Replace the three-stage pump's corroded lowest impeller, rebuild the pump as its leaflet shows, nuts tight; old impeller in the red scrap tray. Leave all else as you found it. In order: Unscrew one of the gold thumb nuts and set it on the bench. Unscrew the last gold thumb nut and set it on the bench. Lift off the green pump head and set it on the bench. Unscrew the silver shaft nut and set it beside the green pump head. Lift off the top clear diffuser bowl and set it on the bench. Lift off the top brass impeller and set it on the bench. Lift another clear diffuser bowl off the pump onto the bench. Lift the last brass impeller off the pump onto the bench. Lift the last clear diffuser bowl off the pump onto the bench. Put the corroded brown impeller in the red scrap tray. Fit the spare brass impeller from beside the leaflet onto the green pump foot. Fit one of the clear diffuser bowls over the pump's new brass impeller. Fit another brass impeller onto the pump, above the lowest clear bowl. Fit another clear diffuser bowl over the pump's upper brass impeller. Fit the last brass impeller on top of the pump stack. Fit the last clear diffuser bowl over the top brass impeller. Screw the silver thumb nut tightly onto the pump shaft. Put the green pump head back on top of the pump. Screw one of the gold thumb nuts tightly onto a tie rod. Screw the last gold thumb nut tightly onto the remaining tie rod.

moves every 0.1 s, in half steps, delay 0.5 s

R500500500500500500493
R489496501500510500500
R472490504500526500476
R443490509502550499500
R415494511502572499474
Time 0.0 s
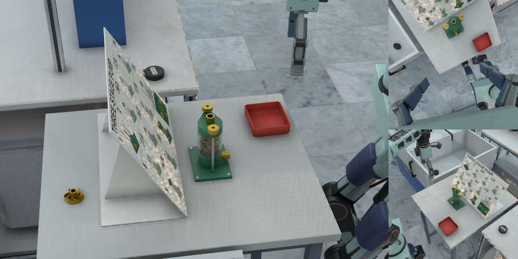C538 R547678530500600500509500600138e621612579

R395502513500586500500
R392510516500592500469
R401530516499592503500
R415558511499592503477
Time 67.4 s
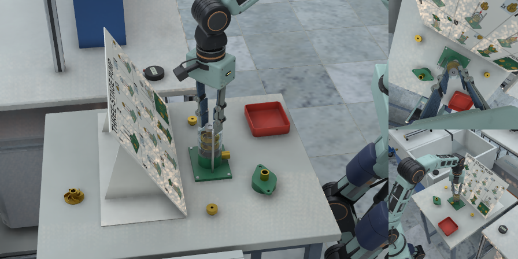C538 R505733546500600500438500578030e580628575

R501500502501608502500
R500500500500610500500
R500500500500610500500
R500500500502608499500
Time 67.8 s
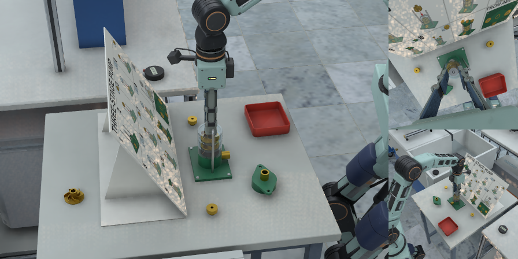C538 R505733546500600500515500599030e582628570

R500502500502608499500
R498502501500610500500
R500500500500608500500
R501500502500600500500
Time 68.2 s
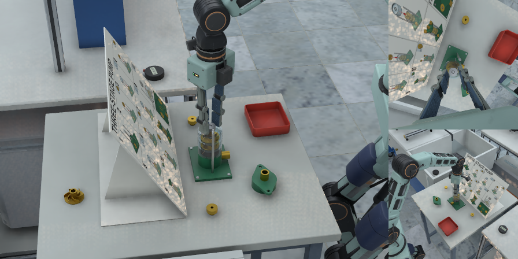C538 R505733546500600500583500555030e584628565

R500500500502586499484
R500500500502550499500
R500500500501516502500
hold
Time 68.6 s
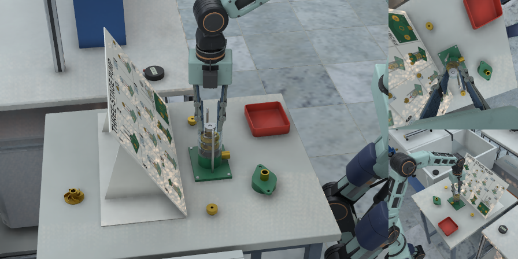C538 R505733546500600500597500477030e585629560

hold
hold
hold
hold
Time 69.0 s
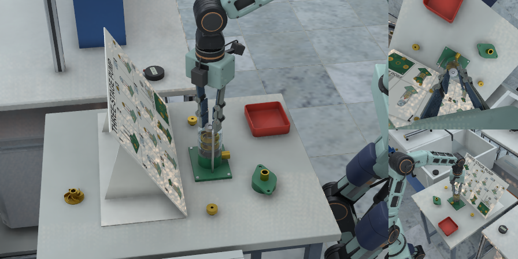C538 R504733546500600500580500440025e585630557

R502500499500460500500
R502500499500420500500
R502500499499402498500
R502500499499392498500
R502500499499390498500
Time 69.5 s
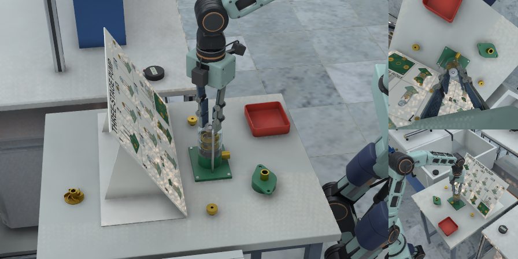C538 R504733546500600500580500440024e586630558

R502500499499390498500
R502500499499390498500
R502500499499392498500
R502500499499392498500
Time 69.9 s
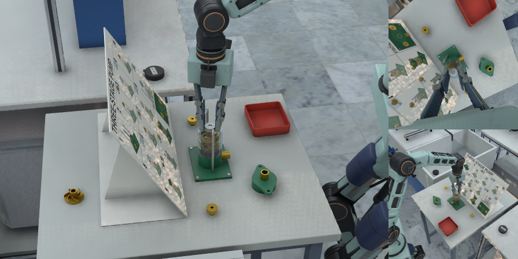C538 R504733546500600500600500505024e584629562

R502500499499390498500
R502500499499390498500
R502500499499390498500
R502500499499392498500
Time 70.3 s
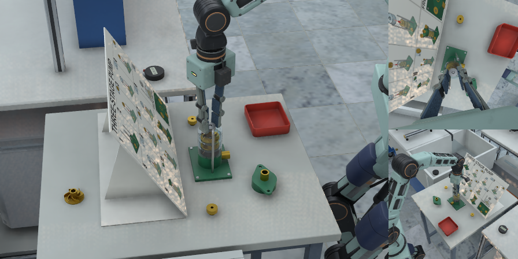C538 R504733546499600500564500577024e583628567

R502500499499392498500
R502500499499392498500
R502500499499390498500
R501500497499390498500
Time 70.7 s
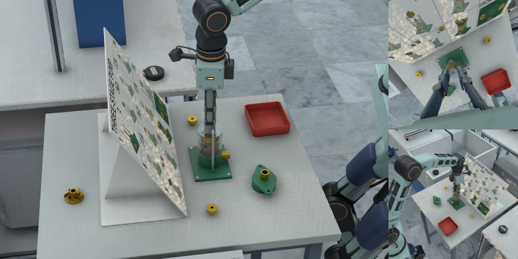C538 R504733546500600500486500599024e581628572

R501500497499390498500
R501500497499390498500
R501500497499392498500
R501498497499392498500
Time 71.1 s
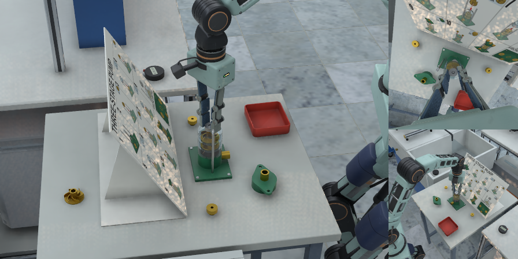C538 R504733546500600500418499557024e580628577

R501498497499390498500
R501498497499392498500
R501498497499392498500
R501498497499400498500
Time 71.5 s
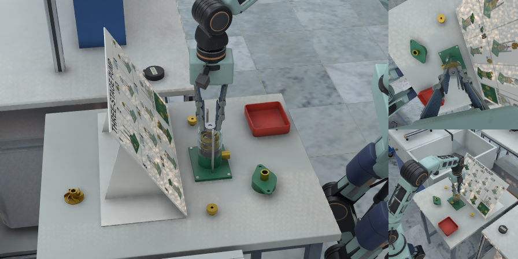C538 R505733546499600501402499479024e578629582

R501498497499414498510
R501498497499448498506
hold
R498500501500498500500
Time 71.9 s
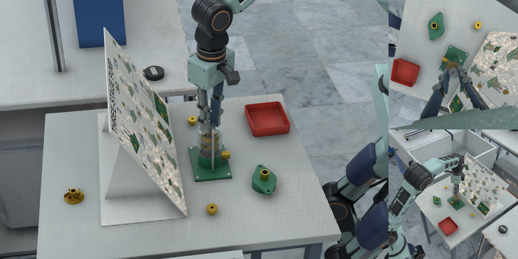C538 R505733546499600500450500414024e576631588

R498502501500508500500
R500500500500540500500
R500500500500576500500
R500500500500596500500
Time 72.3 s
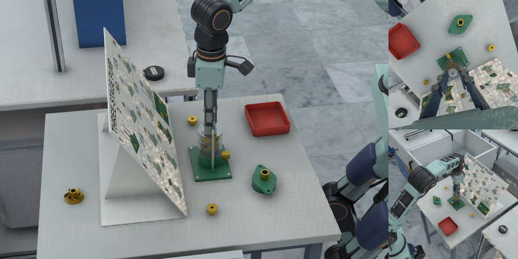C538 R505733546500600500488500401030e575632591

R500500500500606500500
R500500500500608500500
R500500500502608499500
R501500502502608499500
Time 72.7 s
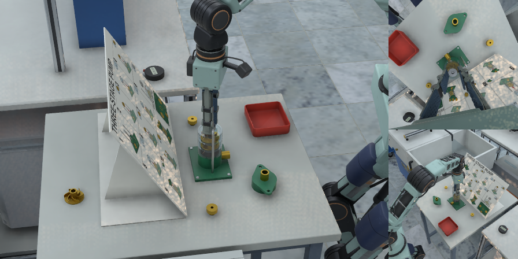C538 R505733546500600500460500408030e575631589

R500500500501608502500
R501500502501608502500
R500500500500610500500
R500500500500610500500
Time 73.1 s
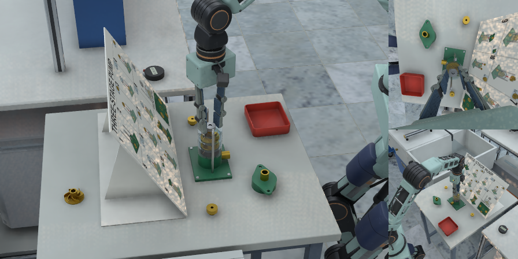C538 R505733546500600500406500466030e577630583

R500500500502608499500
R500500500500608500500
R500500500500608500500
R501500502500610500500
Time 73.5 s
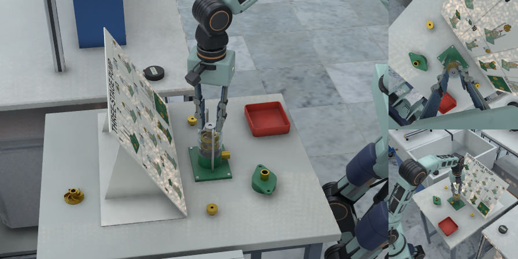C538 R505733546500600500412500547030e580628578

R500500500500608500500
R500500500500606500500
R500500500502608499500
R500500500502610499500
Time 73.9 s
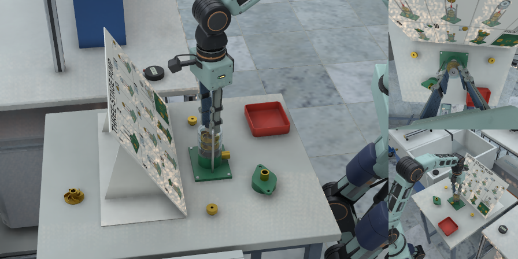C538 R505733546500600500474500597030e581628573

R500500500500610500500
R500500500500608500500
R500502500500608500500
R499502498503610501500
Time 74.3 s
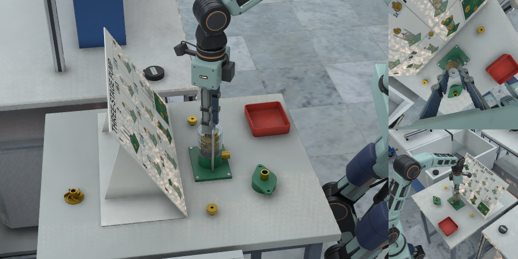C538 R505733546500600500554500584030e583628568

R500500500502608499500
R500500500500600500500e509506470
R500500500501584502500
R502500499500550500500
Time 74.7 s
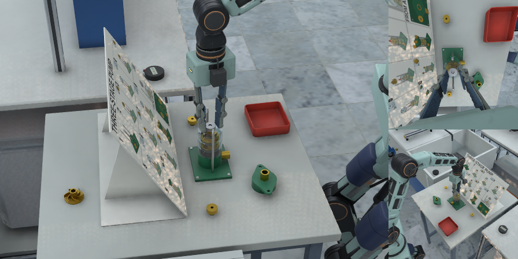C538 R505733546500600499598500518030e584629563

hold
R499500503500502500500
R500500500502500499484
hold
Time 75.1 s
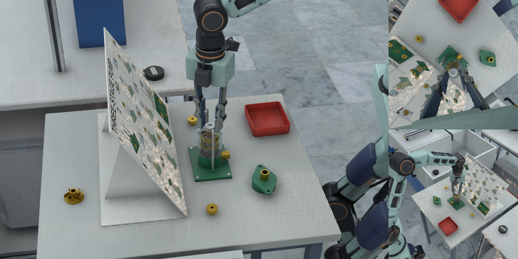C538 R505733546500600500584500446030e586630557

hold
hold
hold
hold
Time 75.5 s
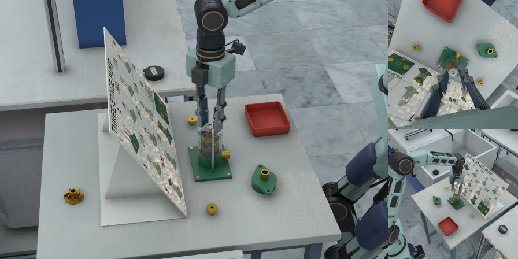C538 R505733546500600500580500440029e586630557

hold
hold
R502500499498460501500
R502500499498420501500
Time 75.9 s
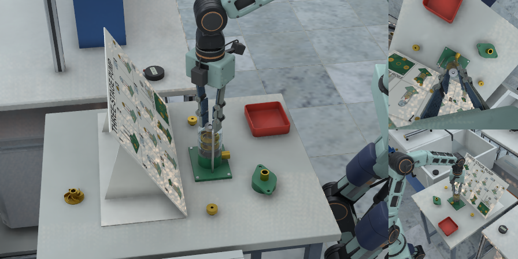C538 R505733546500600500580500440024e585630557

R501500497500402500500
R501500497500392500500
R501500497498388501500
R502500499497390499500
R502500499497390499500
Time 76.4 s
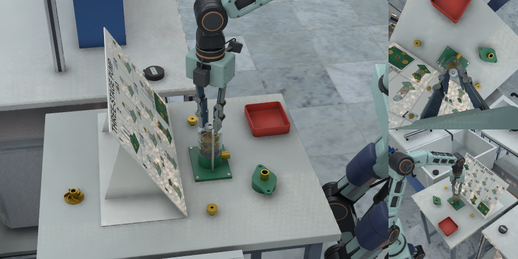C538 R504733546500600500594500465024e585630559

R502500499497390499500
R502500499499390498500
R502500499499390498500
R502500499497388499500
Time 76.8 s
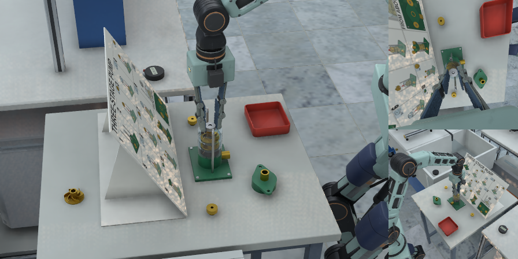C538 R504733546500600501590500544024e584629564

R502500499497388499500
R502500499499390498500
R502500499499392498500
R502500499499392498500
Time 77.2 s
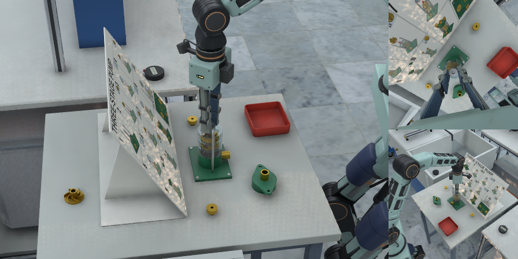C538 R504733546500600501529500596024e582628569

R502500499499392498500
R502500499499390498500
R502500499499392498500
R502500499499392498500
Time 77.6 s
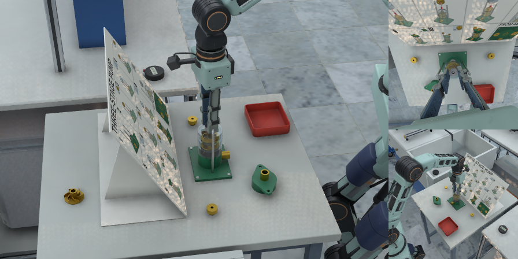C538 R504733546500600501448499585024e581628574

R502500499499390498500
R500500500499390498500
R500500500499392498500
R499500498501392497500
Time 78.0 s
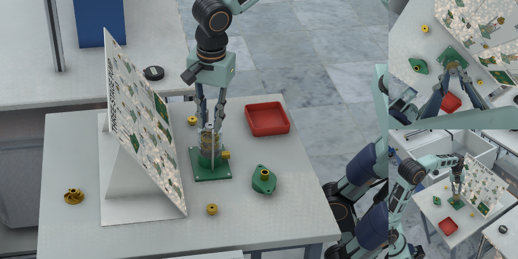C538 R504733546499600501402499520024e579629579

R499498498501394497500
R499498498499400498500
R499498498500416500510
R499498498500450500505
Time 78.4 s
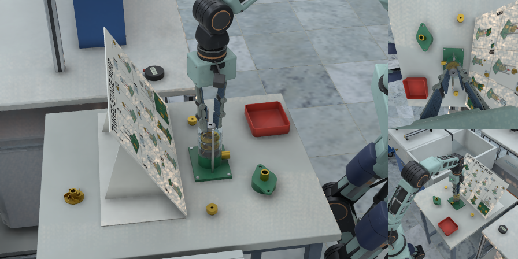C538 R505733546499600500420499440024e578630585

R500500500500484500500
hold
R500500500500506500500
R500500500500538500500
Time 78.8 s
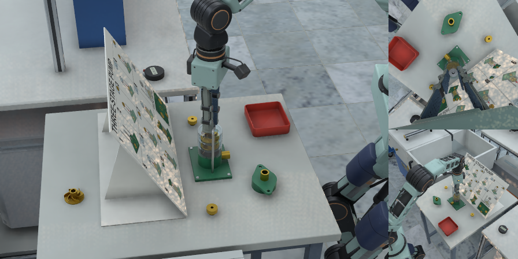C538 R505732546500600500481500402027e575632589

R500500500500572500500
R500500500500590500500
R500500500500600500500
R500500500500604500500
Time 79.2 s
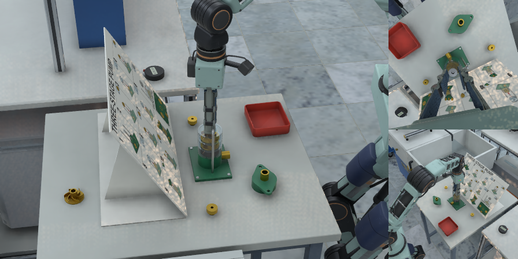C538 R505732546500600500487500401030e575632590

R500500500500604500500
R500500500500604500500
R500500500502604499500
R500500500502602499500
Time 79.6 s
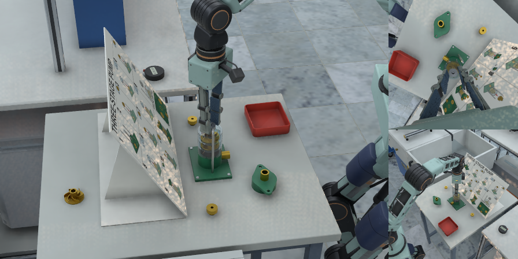C538 R505733546500600500430500429030e577630586

R500500500501602502500
R500500500501604502500
R500500500500602500500
R500500500500602500500
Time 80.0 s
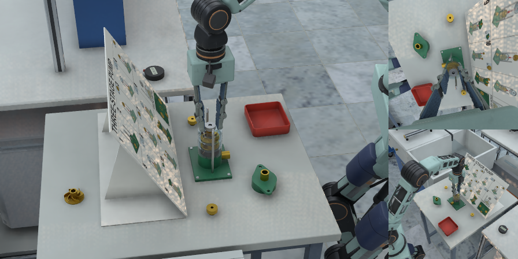C538 R505732546500600500400500500030e578629581

R500500500500602500500
R500500500502604499500
R500500500502604499500
R500500500500602500500
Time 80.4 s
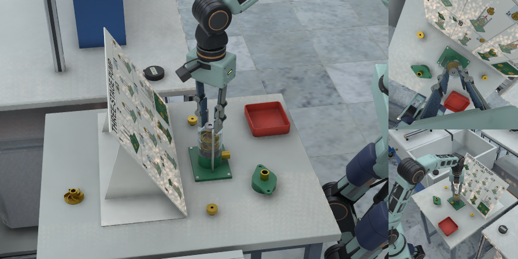C538 R505732546500600500429500570030e580628576

R500500500500604500500
R500500500500604500500
R500500500500602500500
R501500502501596502500
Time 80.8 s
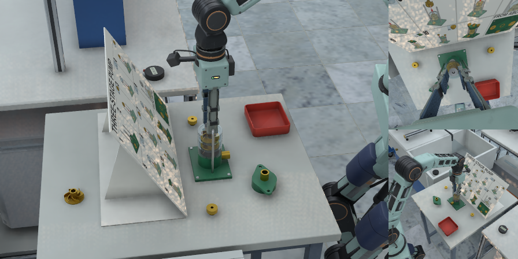C538 R505732546500600500499500600030e582628571

R501500502502580499500
R500500500502546499500
R499502498500516500500
hold
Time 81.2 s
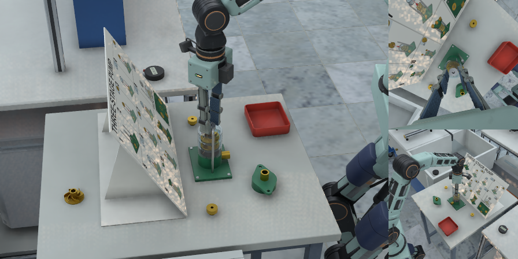C538 R505732546500600499570500571030e583628567

R501500502500500500484
hold
hold
hold
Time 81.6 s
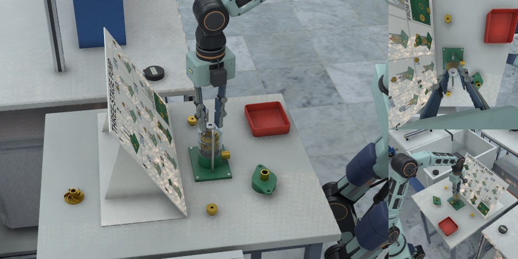C538 R505732546500600500592500539030e584629564

R500500500
hold
hold
hold
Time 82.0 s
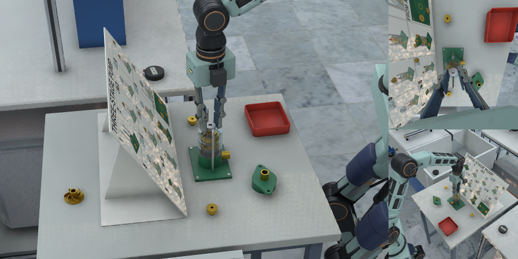C538 R505732546500600500592500539025e584629564

R500500500500462500500
R500500500500424500500
R500500500500406500500
R500500500500400500500
R500500500498396501500
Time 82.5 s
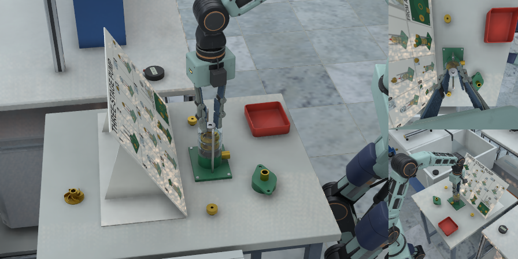C538 R505732546500600500592500539025e584629564

R500500500497398499500
R500498500499398498500
R499498498500396500500
R499498498498398501500
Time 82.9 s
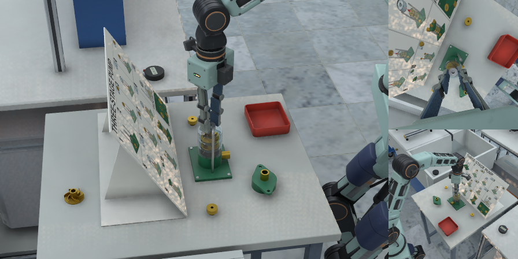C538 R505732546500600500549500587025e583628568

R499498498497398499500
R499498498497396499500
R499498498497396499500
R501498497497396499500
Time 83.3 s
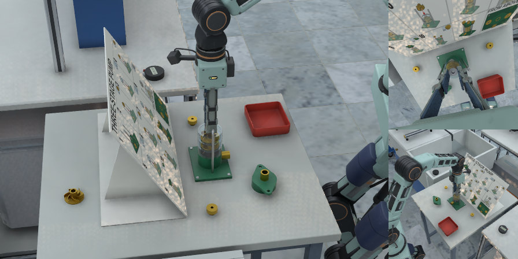C538 R505732546500600501472499596025e581628573

R501498497499398498500
R501498497499396498500
R501498497499396498500
R501498497499398498500
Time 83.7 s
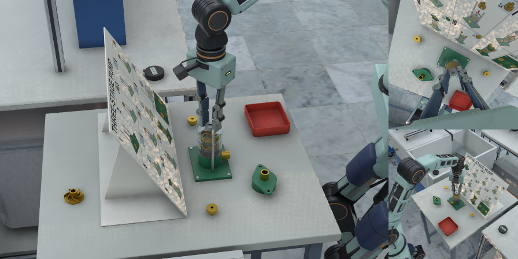C538 R505732547500600500412500548025e580629578

R501498497499398498500
R501496497499396498500
R503496496499396498500
R501500497499406498500
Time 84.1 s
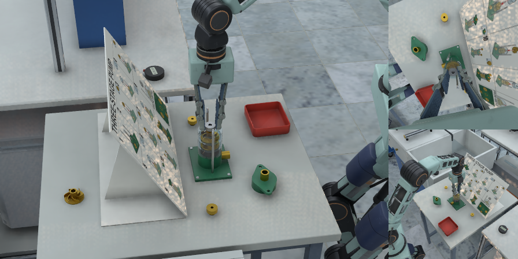C538 R504732547499600501404500472025e578629583

R501500497499418498500
R502498499499452498500
R502494499
hold
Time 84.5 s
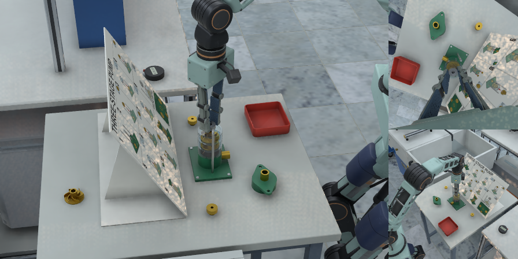C538 R504732546499600501451500413025e576631588

R502496499500500500500
hold
hold
R502484499
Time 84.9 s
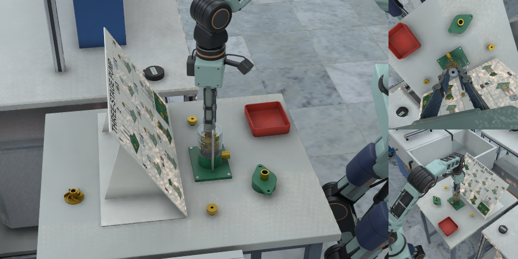C538 R504731546500600500488500401025e575632590

R503468494500502500500
R514460476500510500500
R528462455500518500500
R540472432500524500500
R550486417500528500500
